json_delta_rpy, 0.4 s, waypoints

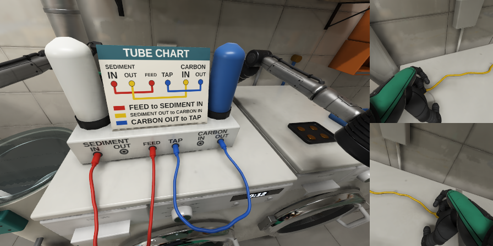R 747 -284 35, 0 36 -93, 99 -13 -5, 33, tips 16 13 112, 16 78 110, 6 43 74, -10 40 66, -21 39 60. L 762 113 36, -5 -51 -86, -100 0 6, 32, tips 16 -13 111, 16 -78 110, 6 -44 74, -10 -40 66, -21 -40 59. Base. Camera 219 -19 320, 76 -19 -62, -20 -98 6

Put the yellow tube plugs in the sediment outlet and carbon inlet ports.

{"right": {"position": {"x": 13.0, "y": -28.1, "z": 2.0}, "rotation": {"roll": -14.1, "pitch": -0.3, "yaw": 4.1}, "grip": 0.24, "thumb": {"thumb_x": 0.6, "thumb_y": 6.6, "thumb_z": -5.7}, "index": {"index_x": 1.2, "index_y": -8.3, "index_z": -1.8}, "middle": {"middle_x": -0.2, "middle_y": 0.1, "middle_z": 0.0}, "ring": {"ring_x": 0.0, "ring_y": -0.1, "ring_z": 0.0}, "little": {"little_x": 0.1, "little_y": 0.1, "little_z": -0.3}}, "left": {"position": {"x": 13.8, "y": 19.5, "z": -1.5}, "rotation": {"roll": 14.7, "pitch": -2.3, "yaw": -1.6}, "grip": 0.24, "thumb": {"thumb_x": 0.2, "thumb_y": -5.6, "thumb_z": -5.2}, "index": {"index_x": 1.1, "index_y": 7.6, "index_z": -2.0}, "middle": {"middle_x": 0.0, "middle_y": 0.0, "middle_z": 0.6}, "ring": {"ring_x": -0.1, "ring_y": 0.1, "ring_z": 0.0}, "little": {"little_x": -0.6, "little_y": -0.2, "little_z": -0.5}}, "base": {"forward": 0.1, "left": 0.0, "turn_left": 0.0}}
